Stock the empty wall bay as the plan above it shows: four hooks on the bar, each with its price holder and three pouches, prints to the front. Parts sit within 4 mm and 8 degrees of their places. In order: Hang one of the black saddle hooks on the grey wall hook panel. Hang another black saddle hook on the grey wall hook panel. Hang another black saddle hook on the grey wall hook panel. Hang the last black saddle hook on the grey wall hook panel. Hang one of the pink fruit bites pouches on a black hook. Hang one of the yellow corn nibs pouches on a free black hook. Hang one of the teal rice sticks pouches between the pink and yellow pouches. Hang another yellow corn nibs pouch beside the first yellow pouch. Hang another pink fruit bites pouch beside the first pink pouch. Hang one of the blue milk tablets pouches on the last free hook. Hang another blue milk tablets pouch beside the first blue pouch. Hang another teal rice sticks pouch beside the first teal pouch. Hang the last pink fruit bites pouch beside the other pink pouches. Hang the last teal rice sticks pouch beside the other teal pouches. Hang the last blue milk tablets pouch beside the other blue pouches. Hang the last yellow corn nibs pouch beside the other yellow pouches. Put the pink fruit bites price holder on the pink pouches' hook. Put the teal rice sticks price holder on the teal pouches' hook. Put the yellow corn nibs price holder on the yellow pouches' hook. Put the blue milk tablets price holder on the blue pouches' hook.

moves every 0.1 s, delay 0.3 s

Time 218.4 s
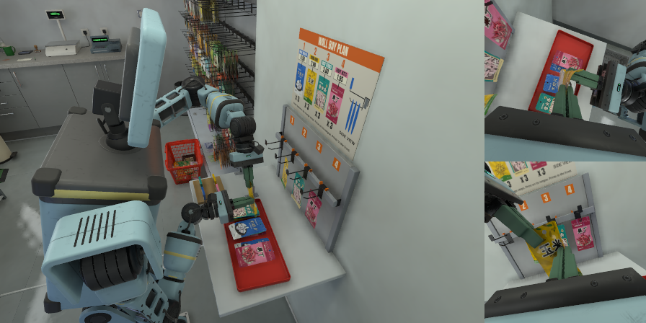C536 R510666415596494526526509404001e440703332 L507661424511590458407494465002e451601505

hold
hold
hold
hold
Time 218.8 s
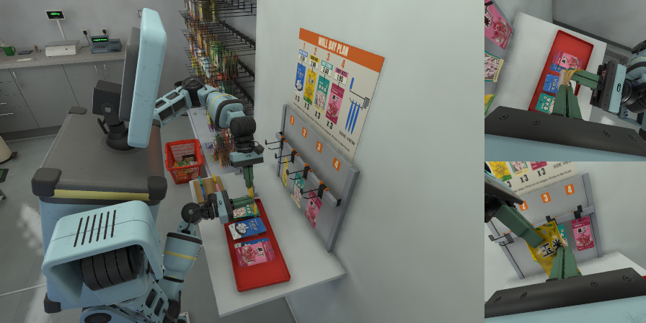C536 R510666415596494526526509404001e440703332 L507661424511590458407494465002e451601505

R500500500500500500528
R499501500 L501500501
R495501499 L501500505500499500500
R490501498500499501500 L501501511501498501500
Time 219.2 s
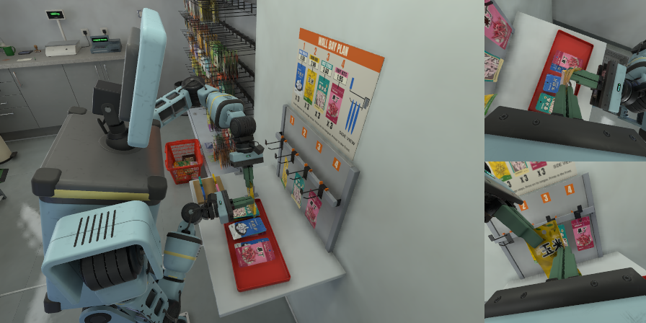C536 R510666415596494526526509404001e440703332 L507661424510590458407494465002e451601505

R484501498499494503500 L502501520502496503500
R481502501497488504500 L504502528502494504500
R484502512495478505500 L506503534503492504500e488497509
R488500524495470505500 L508504537503491504500
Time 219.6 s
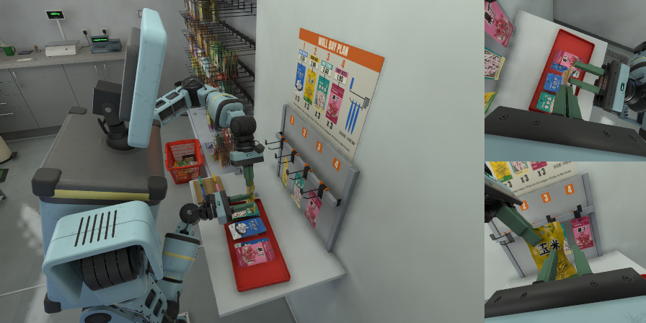C536 R508666414596494526527509404029e439703332 L507661426511590459407494463002e451602506

R493498536497469502500 L511504539504490505500
R497497546499472498500 L513506540504490506500
R500497551502476496500 L517507540504489505500
R501497551503480495500 L521507538505488505500
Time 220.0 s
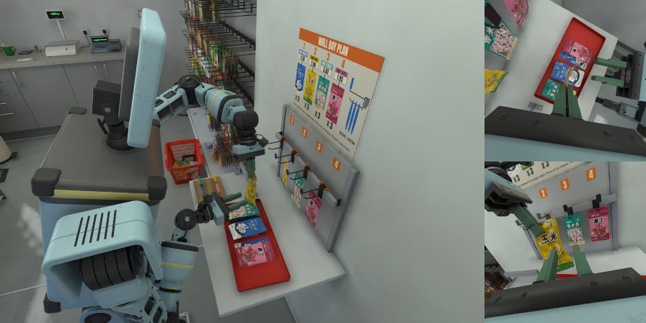C536 R501667419584503554554506416029e444703323 L509662440509592463412490453002e446601510

R501496549504484494500 L522506531505488505500
R502495547505487494500 L521504524504490504500
R502497539505490495500 L517503517503492503500e510497491
R502498528503493496500 L513502511503494502500
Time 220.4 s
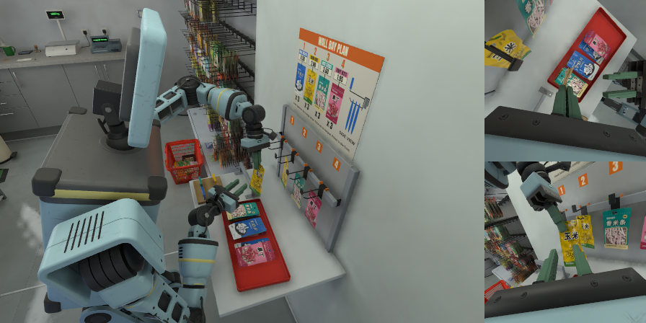C536 R500666440560498580580503440029e463699325 L516665457507595470422486439002e446603511

R501498515502496498500 L507500504
L502501501
R500500501
hold
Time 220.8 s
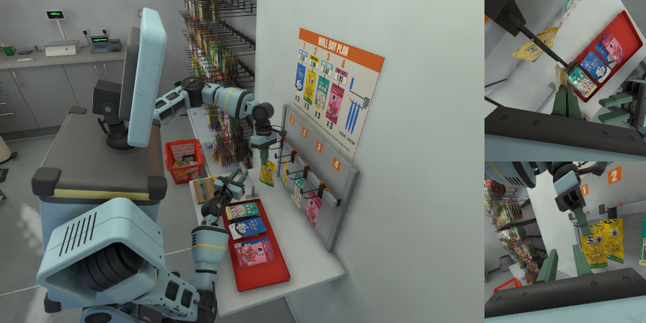C536 R501664456547489588588500453029e469696335 L524666465505597475431485429002e450602507

hold
hold
hold
hold
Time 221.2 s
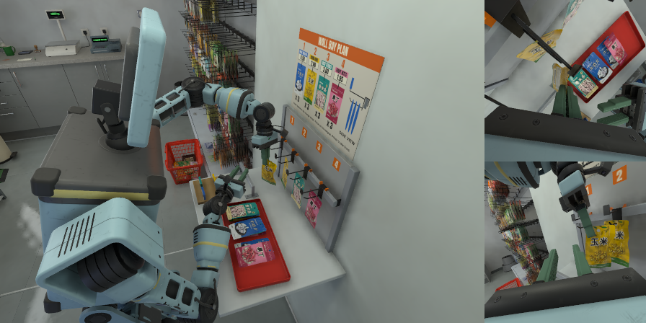C536 R501664458545488588589500454029e469695336 L524667465505597476431486429002e450603507

hold
hold
hold
hold
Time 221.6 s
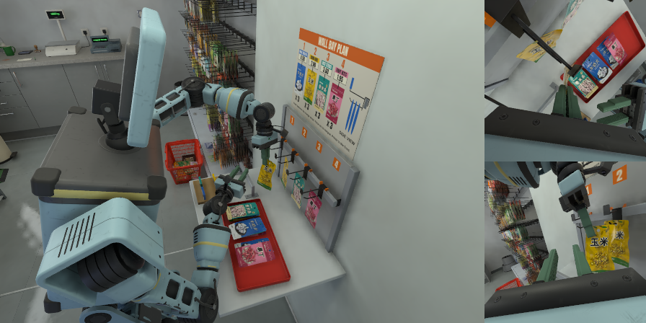C536 R501664458545488588589500454029e469695336 L524667465505597476431486429002e450603507

hold
hold
hold
hold
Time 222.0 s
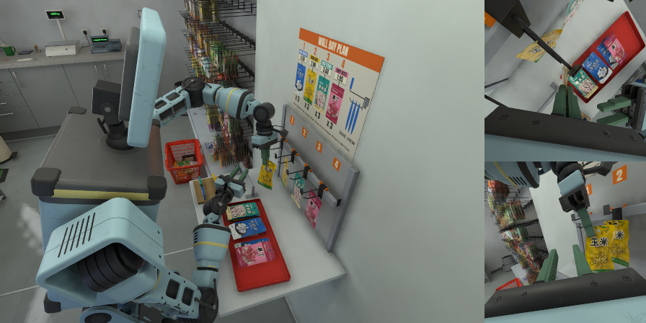C536 R501664458545488588589500454029e469695336 L524667465505597476431486429002e450603507

hold
hold
hold
hold
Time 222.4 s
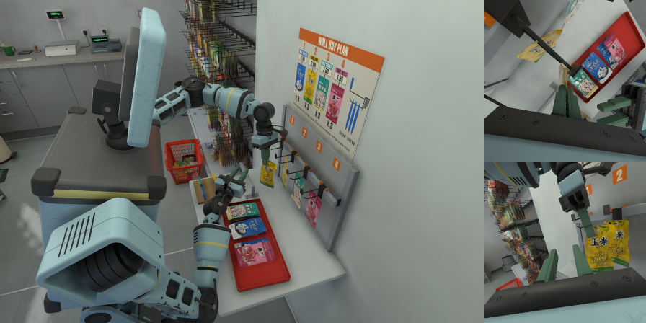C536 R501664458545488588589500454029e469695336 L524667465505597476431486429002e450603507

hold
hold
hold
L503498498499502501500
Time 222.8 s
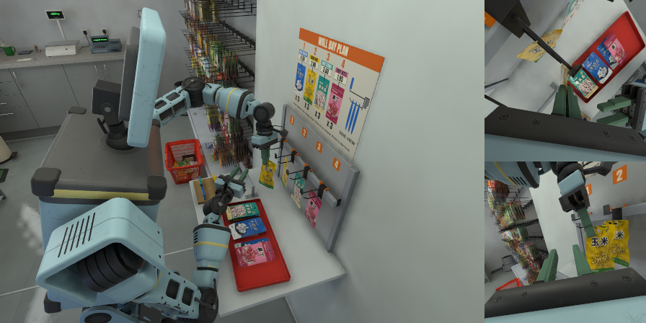C536 R501664458545488588589500454029e469695336 L524667465505597476431486429002e450603507

L506497496498505501500
L509495495498509502500
L512494494497512503500
L512494494497511503500
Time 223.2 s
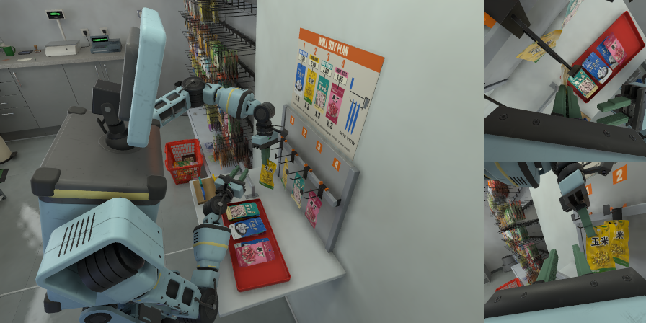C536 R501664458545488588589500454029e469695336 L525666465504597475431485430002e451603506

L510496496498508502500
L507498499499504501500
L505499501
hold
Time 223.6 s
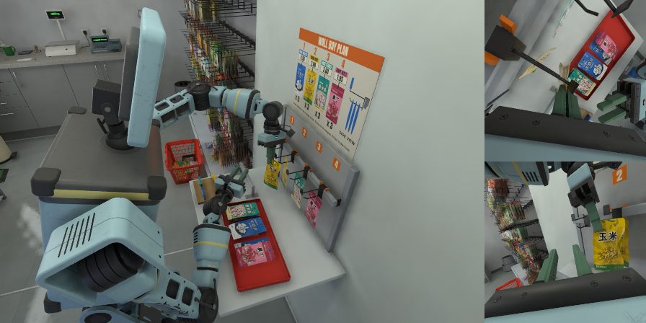C536 R501664458546488588589500454029e469695336 L529664463497596471422480441002e457605501

hold
hold
hold
hold
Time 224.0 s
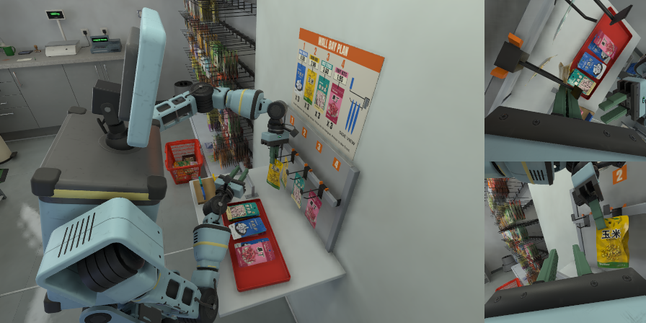C536 R501664458546488588589500454029e469695336 L531663463495595470420478444002e460605498

hold
hold
hold
hold
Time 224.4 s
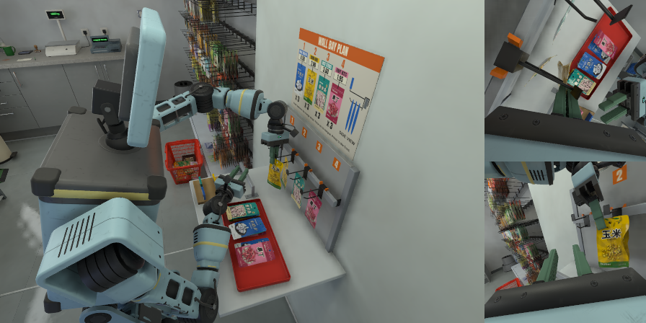C536 R501664458545488588589500454029e469695336 L531664463495595470420478444002e460605498

hold
hold
hold
hold
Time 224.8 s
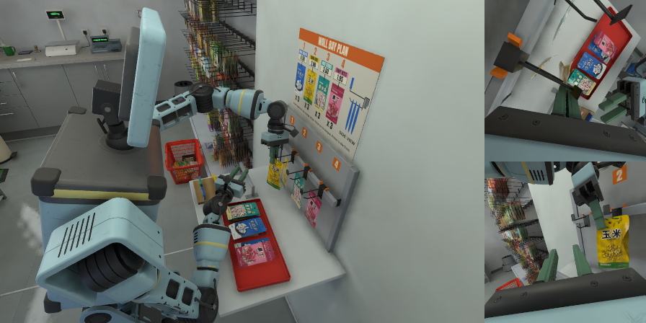C536 R501664458545488588589500454029e469695336 L531664463495595470420478444002e460605498

hold
hold
hold
hold
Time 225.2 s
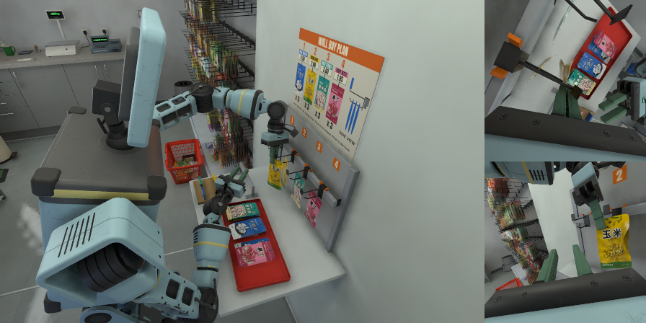C536 R501664458545488588589500454029e469695336 L531664463495595470420478444002e460605498

hold
hold
hold
L501499501500501500500
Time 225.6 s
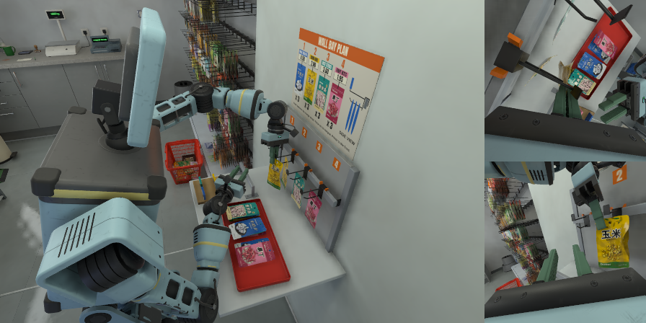C536 R501664458545488588589500454029e469695336 L531664463495595470420478444002e460605498

L501499502
L502500502
L503501502
L504501502
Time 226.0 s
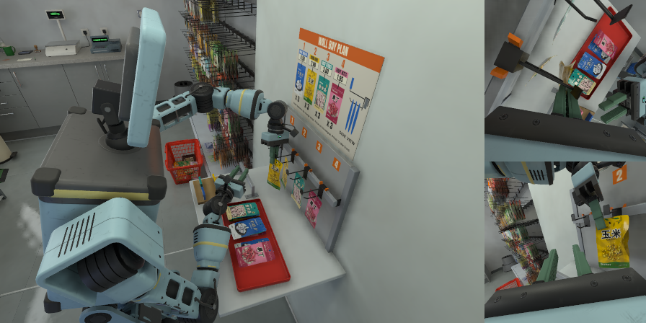C536 R501664458545488588589500454029e469695336 L531663463495595470420478444002e460605498

L504501501
L504502501500499499500
L504503501501497499500
L504503502502496498500
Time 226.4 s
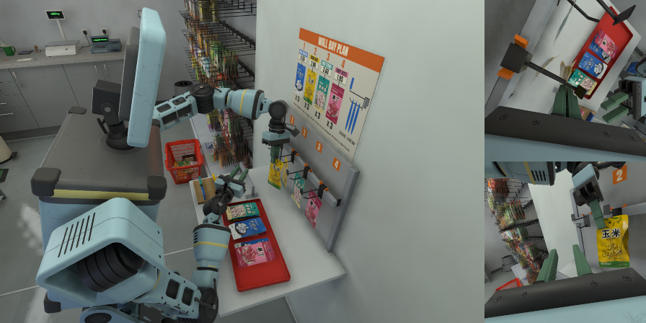C536 R501664458545488588589500454029e469695336 L533664464494595470419478445002e461606497

L504503501502497497500
L502501501501498498500
L501500500
hold
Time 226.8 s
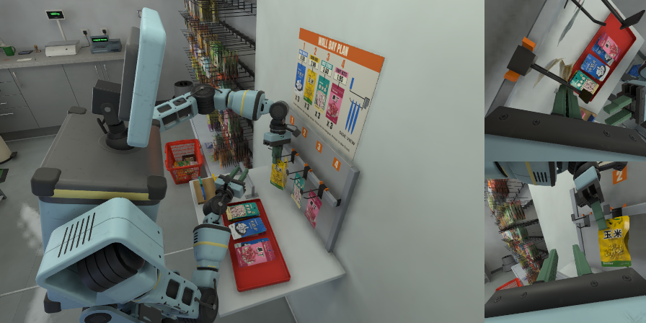C536 R501664458545488588589500454029e469695336 L534665464497596472421480442002e461606497

hold
hold
R503503490496500506495 L502502501501500497500
R507508478491500513500 L505503502502501493500
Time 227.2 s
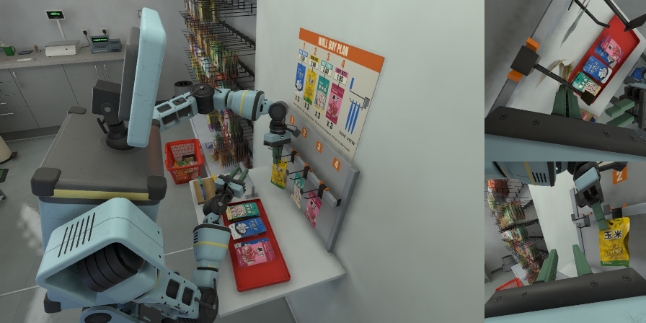C536 R501664458545488588589500454029e469695336 L535665465499596472422482440002e461606497

R511514463485501522500 L509503503503502490500
R512520453479502529500e537479468 L512503504504504488500
R513525447476505533500 L514502505504506488500e496497504
R512529444474507534500 L514501505503507489500
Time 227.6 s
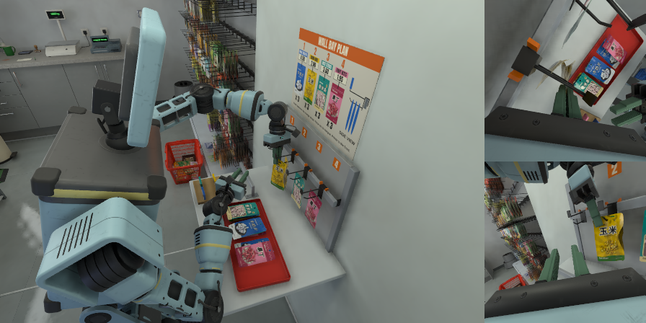C536 R502665453546498589589505454025e475693331 L536666465503596474421487441002e460606498

R512532443473510533500 L512499505502505492500
R512534443472512532500 L508500503502504495510
R511537444471515531500 L504500501501502497506
R510538445470517530500e509490502 L500500500500501499507
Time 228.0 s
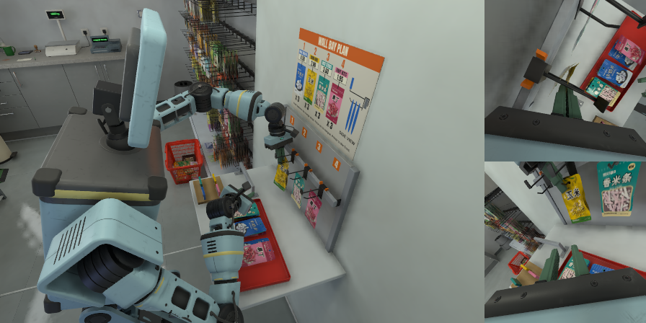C536 R507676432541547578578527443024e488685319 L542667467518596478415503447002e458606500

R510540447469518527500e509490505 L498500500
R509539451469518524500e517481501 L497501499500500500510
R508532460474516518500e519478499 L497501499
R507521473481511511500e515482500 L498499499
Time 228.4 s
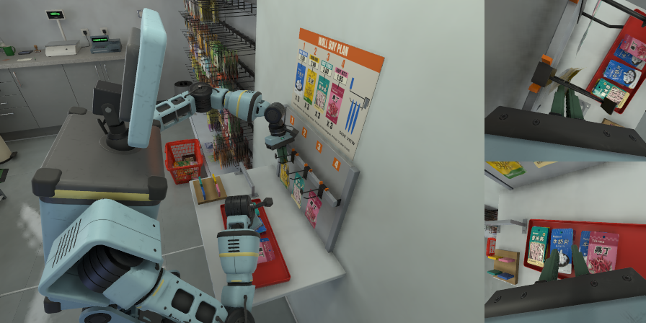C536 R512692407522588542550526418024e494679315 L544667468521595478414508450007e458606500

R503512486490506506500e508491501 L497496499
R501504495 L497492501
L496485503
L496481504
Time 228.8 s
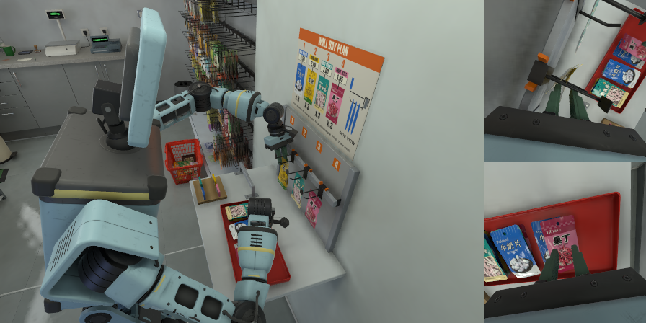C536 R516705391502600503526502404024e501671315 L542667467522595478414508450017e457606501

L496484504
L497488503
hold
L500498500
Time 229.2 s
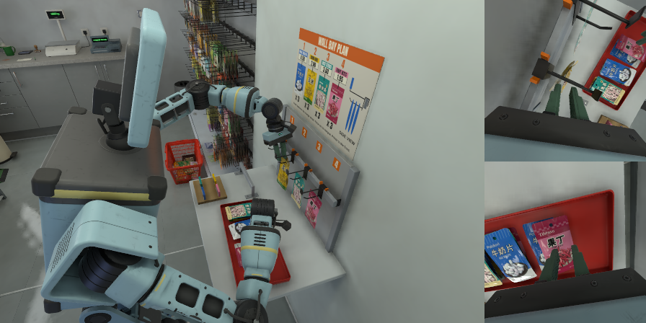C536 R516706389500600500524500403024e502670315 L541661468522595478414508450017e455603502

hold
hold
hold
hold
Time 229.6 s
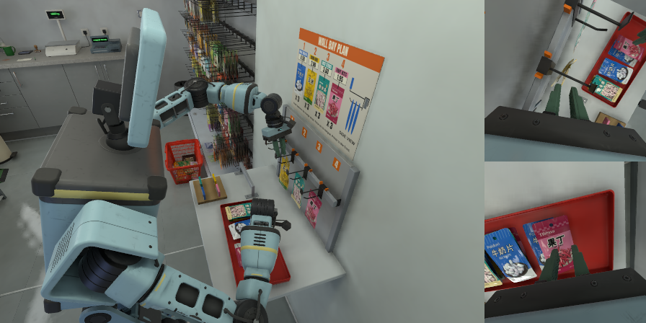C536 R516706389500600500524500403024e502670315 L540658469522595479414508450017e455602503

hold
hold
hold
hold
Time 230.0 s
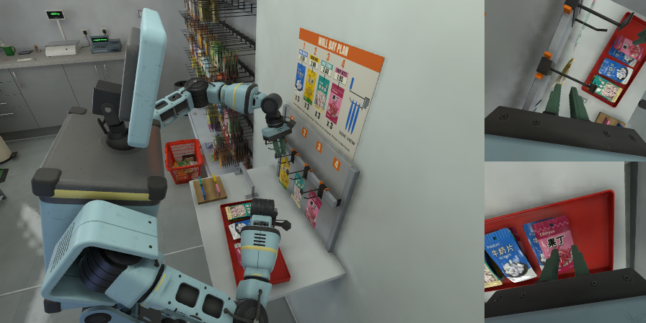C536 R516706389500600500524500403024e502670315 L540658469521595478414508450017e455602503

hold
hold
hold
hold
